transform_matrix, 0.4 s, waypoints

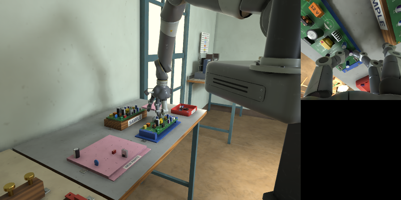R 674 115 46, 7 1 -100, 99 12 7, 8, tips 0 -17 175, 30 99 175, 0 15 178, -30 104 173. Base. Camera -321 455 419, 93 -26 -26, -27 -96 1
matrix: -0.118 0.991 0.067 0.674 0.993 0.118 0.013 0.115 0.005 0.068 -0.998 0.046; gripper: 0.008; thumb: 0.000 -0.017 0.175; index: 0.030 0.099 0.175; middle: 0.000 0.015 0.178; ring: -0.030 0.104 0.173
base: 0.000 0.000 0.000

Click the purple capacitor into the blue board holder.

matrix: -0.118 0.991 0.064 0.674 0.993 0.118 0.012 0.115 0.005 0.065 -0.998 0.056; gripper: 0.012; thumb: 0.000 -0.018 0.175; index: 0.030 0.101 0.174; middle: 0.000 0.017 0.177; ring: -0.030 0.106 0.172
